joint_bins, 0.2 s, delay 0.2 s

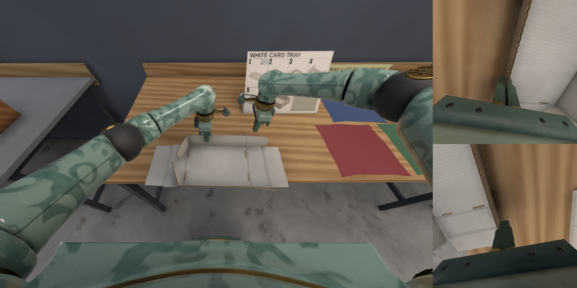R joints 96 25 -113 72 122 -80 -21, 561 -172 97, -1 2 -100, 100 -1 -1, 0. L joints 69 3 -69 53 97 -112 -9, 540 45 51, -11 1 -99, -99 1 11, 2. Torso joints 345. Base. Head 0 54. Camera 137 0 571, 58 0 -81, 0 -100 0

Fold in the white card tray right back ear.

117 124 128 118 121 136 121 0 127 129 128 131 128 127 130 0 128 128 128 128 128 128
